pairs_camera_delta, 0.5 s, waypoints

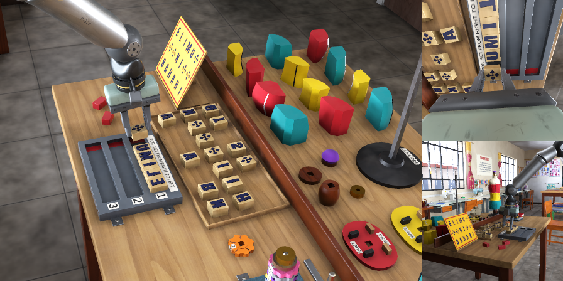R -166 -28 1309, 5 76 65, -94 26 -23, 35. Base. Camera 1643, 5 -78 -62

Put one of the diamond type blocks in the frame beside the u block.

position x=-1 y=+23 z=+15 rotation rx=-1.1 ry=-1.8 rz=+2.2 grip=-9 | base forward=+0 left=+0 turn_left=+0.0
